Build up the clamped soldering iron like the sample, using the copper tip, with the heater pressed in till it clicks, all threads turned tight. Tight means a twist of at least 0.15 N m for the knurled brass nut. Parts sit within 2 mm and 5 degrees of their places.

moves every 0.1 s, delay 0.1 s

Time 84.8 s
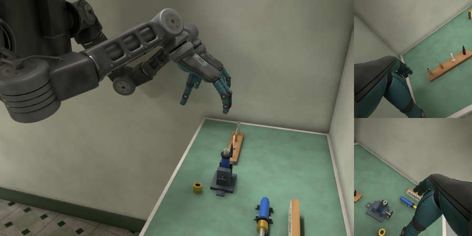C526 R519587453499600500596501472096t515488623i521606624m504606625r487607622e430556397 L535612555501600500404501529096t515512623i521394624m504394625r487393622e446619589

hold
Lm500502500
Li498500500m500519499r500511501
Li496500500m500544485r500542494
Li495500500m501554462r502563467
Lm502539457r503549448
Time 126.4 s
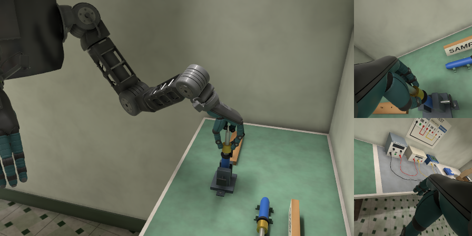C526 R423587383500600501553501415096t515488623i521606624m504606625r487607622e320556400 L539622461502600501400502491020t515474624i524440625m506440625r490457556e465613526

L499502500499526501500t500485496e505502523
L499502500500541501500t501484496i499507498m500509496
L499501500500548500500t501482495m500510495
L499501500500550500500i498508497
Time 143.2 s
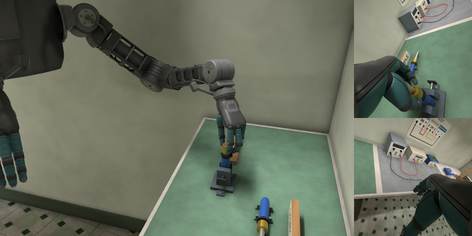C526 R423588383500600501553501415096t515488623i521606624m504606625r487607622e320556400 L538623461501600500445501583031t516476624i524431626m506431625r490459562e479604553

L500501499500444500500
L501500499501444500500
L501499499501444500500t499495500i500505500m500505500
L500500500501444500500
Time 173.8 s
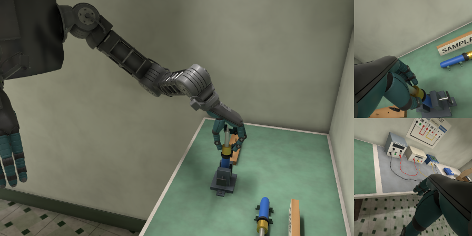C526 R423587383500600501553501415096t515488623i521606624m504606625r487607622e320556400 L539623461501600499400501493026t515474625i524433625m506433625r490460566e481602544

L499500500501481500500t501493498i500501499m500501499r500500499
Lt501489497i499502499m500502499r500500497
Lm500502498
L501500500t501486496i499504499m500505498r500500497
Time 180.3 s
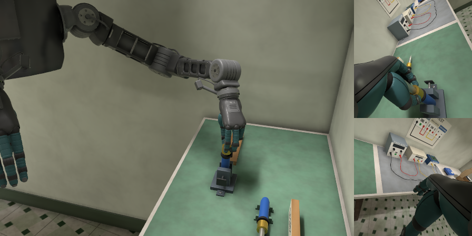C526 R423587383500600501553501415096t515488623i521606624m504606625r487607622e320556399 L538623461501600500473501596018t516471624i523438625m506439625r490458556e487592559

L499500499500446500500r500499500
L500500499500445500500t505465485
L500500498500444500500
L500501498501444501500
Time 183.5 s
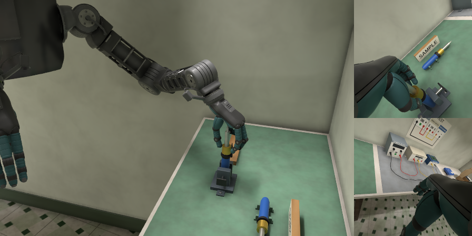C526 R423587383500600501553501415096t515488623i521606624m504606625r487607622e320556400 L538623461500600499406500534031t515477624i524431625m506430625r490460565e478606546

L500500500501444500500m500504500
L499500499501458500500t500496500i500504500m500504500
Lt501496499i499500500m500501500
L500501501502510500500t502487497i499504499m500505498r500500498
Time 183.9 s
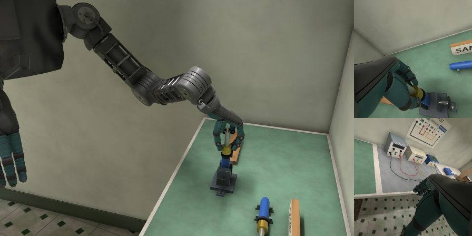C526 R423587383499600500553501415096t515488623i521606624m504606625r487607622e320556400 L539623461500600498404499471024t514473624i524434625m506434625r490460566e475606531

L500501501501536500500t503478492i498509497m499510495r500500497
L500500501500551500500t502476491i499510497m499511495
L501499501500555500500t500476492i499510497m500512496r500500497e510492549
L501499500500556500500t498478492r500500497
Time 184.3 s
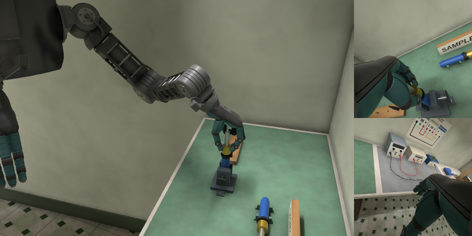C526 R423587383500600501553501415096t515488623i521606624m504606625r487607622e320556400 L538624461500600499401500511018t518469623i523437624m505436624r490460563e477607541

L501499500499556500500t498479493i499508498m500511496
L501499500499556500500t498481494i499506499m500508497r500499497
L501499500499555500500t497485496i499504499m500507498
L501499500499554500500t496489497i499502499m500505498r500499497
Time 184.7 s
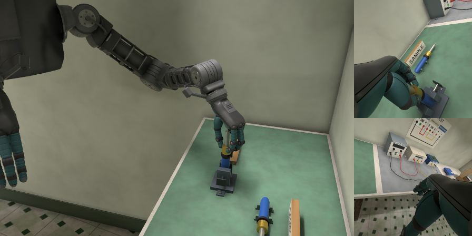C526 R423588383500600501553501415096t515488623i521606624m504606625r487607622e320556400 L538623461501600500440500580018t517470624i524438625m506436625r490459560e482600556

L501499499499553501500t496492498i500501500m500503499
L501499499499554501500t496494498i500499500m500502499r500499498
L501499499499555500500m500503499
L501499499499556500500t496494499r500499499
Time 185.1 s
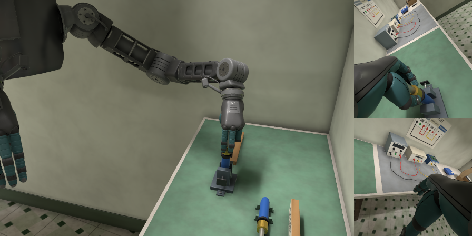C526 R423588383500600501553501415096t515488623i521606624m504606625r487607622e320556400 L538623461501600500514500599020t516471624i524437625m506435625r490458557e488593551

L501500498499557500500t497492498i500502500m500504499r500499500
L500499498499547501500t497488497i499505499m500506498
L499498498500525501500
Li499506499
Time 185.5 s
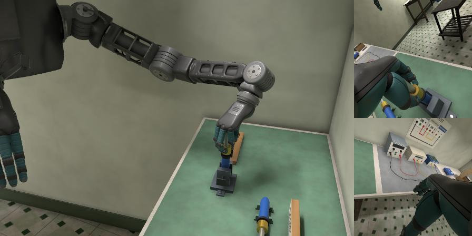C526 R424587383500600500553501415096t515488623i521606624m504606625r487607622e320556400 L538624461501600499579500562020t514471624i524436625m506437625r490457556e492582530

Lt499490498i500504499m500504499
Lt500492498i500503499m500503499
L499499499t500495499i500501500m500502500
Lt500499500i499500500m500500499
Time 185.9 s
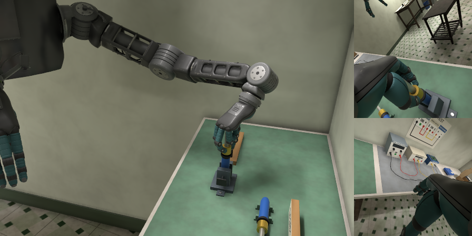C526 R423587383500600501553501415096t515488623i521606624m504606625r487607622e320556400 L538624461500600499582500557020t513472625i524437625m506437625r490457556e492580527

L499500499500490500500t500501500i499498500m500498500
L500500499500469500500t500503500i500496500m500496500
L500500501500451500500t500503499i500495500m500495500
L500500502500445500500
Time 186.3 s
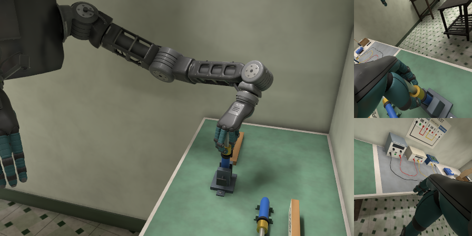C526 R423587383500600501553501415096t515488623i521606624m504606625r487607622e320556400 L538623460501600500562500578027t513475625i523433625m506434625r490457556e492584533

L500500501499445500500m500498500r500501501e486523548
L500499499499446500500t501500500r500501505e484521537
L500500499499447500500r500501505e481524521
L500500499499447500500m500499500r500501506
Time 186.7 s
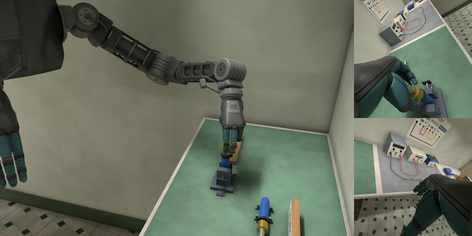C526 R423587383500600501553501415096t515488623i521606624m504606625r487607622e320556400 L538623461501600500486500599031t514477624i523431625m506431625r490458559e486595553

L500500499500446500500t501500500r500501505e484520499
L500500500500446500500r500501504
L500501500500445500500
L501501500501444500500
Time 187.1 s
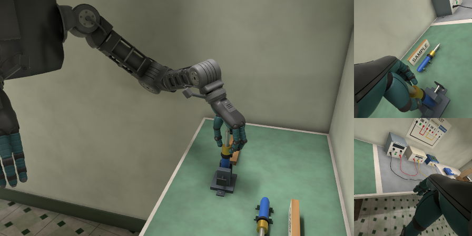C526 R423587383500600501553501415096t515488623i521606624m504606625r487607622e320556400 L538623461500600499420501560031t515476624i523431625m506430625r490459566e479603554

L501500499501444500500t500495500i501505500m500504500
L500500499501444500500
L499500500501451500500i500505500m500504500
L499500500502471500500t501501500i500505500m500504500
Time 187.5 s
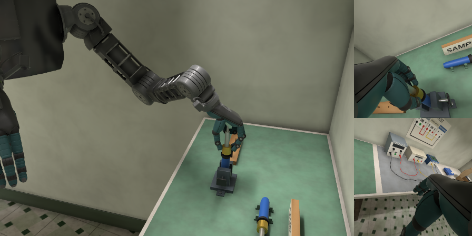C526 R423587383500600501553501415096t515488623i521606624m504606625r487607622e320556400 L539623461500600498402500482024t514474624i524435625m506434625r490460566e475608537

L500500500502490500500t501502500i500505500m500504500
Lt501491498i499504499m500503499
L499501500501507500500t502476493i498510496m500508496r500500497
L499501499500528500500t504464486i497516493m499514493
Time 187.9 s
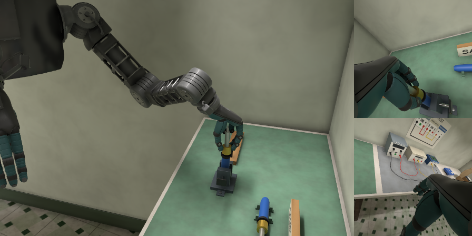C526 R423587383500600501553501415096t515488623i521606624m504606625r487607622e320556400 L539623461501600499406500467021t515473624i524438626m506437625r490459566e474607529

L500501500500546500500t504465485i497518492m499516492r500500497
L500500501500554500500t503465485i497518493m500517492r500500497
L500499501500549500500e509491542
L500499500500529500500t501466485m500516493r500499497
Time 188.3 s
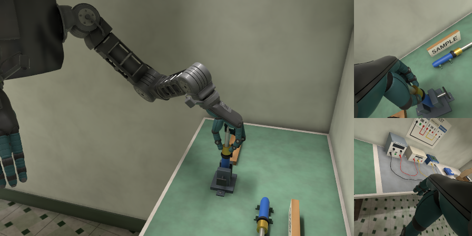C526 R423587383500600501553501415096t515488623i521606624m504606625r487607622e320556400 L538623461501600500405501531017t517470624i524439625m506437624r490459561e476607544

Lr500499497
hold
L501499500499500500500t500466485r500499497
hold
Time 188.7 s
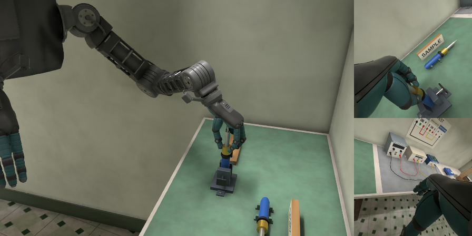C526 R423587383500600501553501415096t515488623i521606624m504606625r487607622e320556400 L538623461501600500411501546017t517470624i524439625m505437624r490458558e478605550

hold
L501500500500521500500
L501500500500541500500
L501500501500549500500
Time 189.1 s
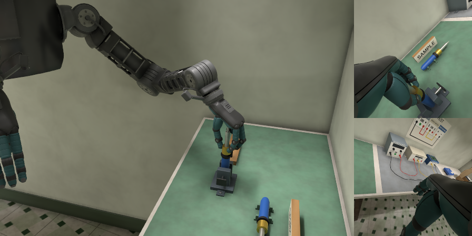C526 R423587383500600501553501415096t515488623i521606624m504606625r487607622e320556400 L538623461501600499422501563017t517470624i524440625m505437624r490458556e478605552

L501500500500549500500
L501499500499543500500t499466484i497516493r500499500
L501499500499536500500
L501499500499532500500t496466484
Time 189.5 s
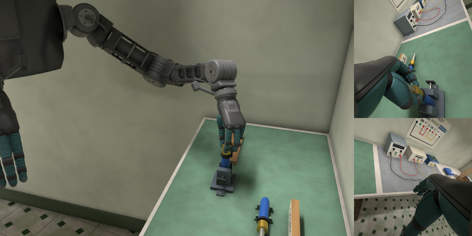C526 R423587383500600501553501415096t515488623i521606624m504606625r487607622e320556400 L538623461501600499477501597016t520470624i525439625m505438624r490457556e484598556

L500499499500532500500
L500499499500532500500t492467485i496518493
L499499499500530500500
L498499499500520500500
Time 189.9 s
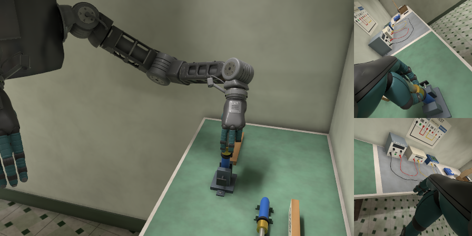C526 R424587383500600501553501415096t515488623i521606624m504606625r487607622e320556400 L539623461501600499522501598016t521469624i525437625m505439624r490457556e487594549

hold
Lt493467485
hold
L499499499500502500500
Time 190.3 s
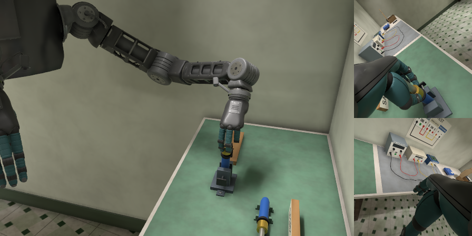C526 R423587383500600501553501415096t515488623i521606624m504606625r487607622e320556400 L538623461501600499533501594017t518470624i525438625m505438625r490457556e488592546

L499500499500510500500
L499500499500519500500t494466485
L499500499501523501500
L498500499501523501500
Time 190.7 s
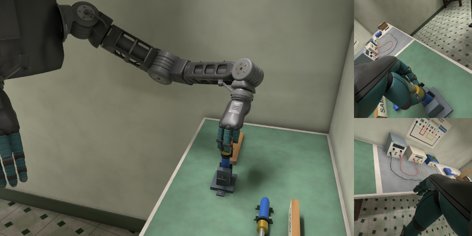C526 R423587383500600501553501415096t515488623i521606624m504606625r487607622e320556400 L539623461501600498549501587017t517470624i525438625m505439625r490457556e489590542

L498500499500515500500
hold
Lt493465484m501513493
hold
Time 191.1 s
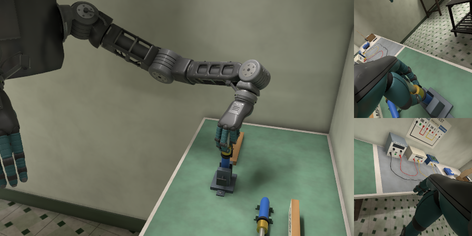C526 R423587383500600501553501415096t515488623i521606624m504606625r487607622e320556400 L539623461501600498563501578017t517470624i525438625m505439624r490457556e491587536

hold
L498500500501513500500
L498500500501523500500
L498500500501518501500
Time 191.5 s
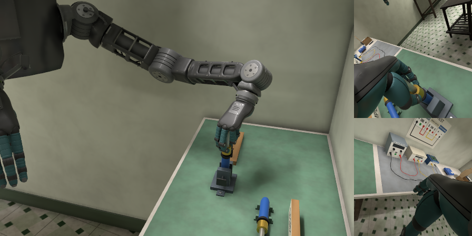C526 R423587383500600501553501415096t515488623i521606624m504606625r487607622e320556400 L539623461501600498571500571017t516470624i525437625m505439624r490457556e491585534

Lt500467486i495521492m500512494
L499501506501502500500t515483493i496519493m499510496
hold
Lm499513494
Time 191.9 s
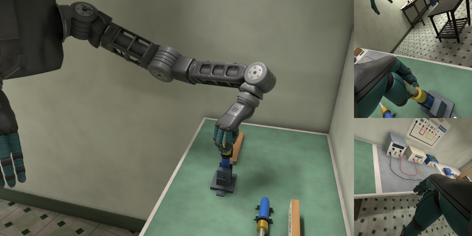C526 R423587383500600500553501415096t515488623i521606624m504606625r487607622e320556400 L537623459500600497579501562000t504448616i524443625m506443623r490457556e491582529

Lm499514493
Lt510501503i498504499m499500499r500501502
Lt504534510i500476504m501472504r500501505
Lt504557507i499455500m500457502r501503507
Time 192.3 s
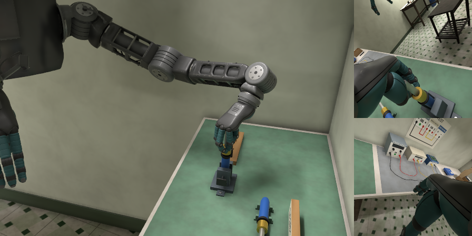C526 R423587382500600500553501415096t515488623i521606624m504606625r487607622e320556400 L538623459500600497579502562000t504449617i525442626m506440625r490457557e491582528

L501501507t505563504i499457498m500463501r500502507
L500495506t514548495i498475495m499477497r500501505
L500481500t509517497
L501468499t505502500
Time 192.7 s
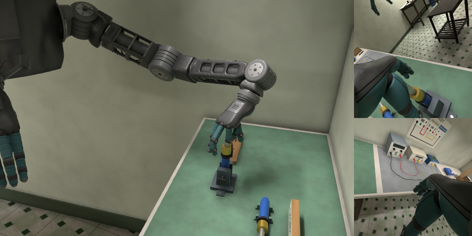C526 R423588383500600501553501415096t515488623i521606624m504606625r487607622e320556399 L538621461500600499579501562096t513515622i524396625m506396626r490460565e492582529

L500459501t500496502i500499500
L495454502499498500500
L488456500499494500500e506494516
L475469501500489501500e503504529
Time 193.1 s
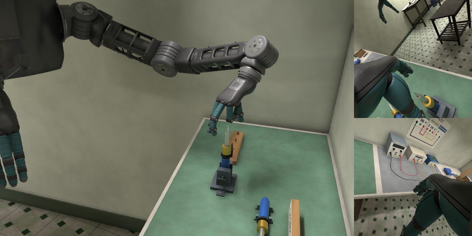C526 R423587383500600501553501415096t515488623i521606624m504606625r487607622e320556400 L536603461501600497577501564096t515513623i523394624m506394625r490460566e494578530

L464483502501485501500
L459492502501484501500
L461494501500485501500
L469495501500488501500
